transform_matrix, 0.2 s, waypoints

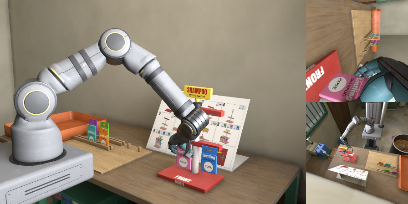R 476 -213 113, 65 -1 -76, 1 100 0, 52, tips 12 8 105, 18 74 105, 3 71 105. Base. Camera -361 -738 481, 77 61 -19, 62 -78 1
matrix: -0.764 0.010 0.645 0.476 0.007 1.000 -0.008 -0.213 -0.645 -0.002 -0.764 0.113; gripper: 0.052; thumb: 0.012 0.008 0.105; index: 0.018 0.074 0.105; middle: 0.003 0.071 0.105
base: 0.000 0.000 0.000

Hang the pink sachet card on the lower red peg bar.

matrix: -0.783 0.027 0.621 0.482 0.016 1.000 -0.024 -0.216 -0.622 -0.009 -0.783 0.112; gripper: 0.037; thumb: 0.013 0.016 0.104; index: 0.017 0.067 0.105; middle: 0.004 0.069 0.104
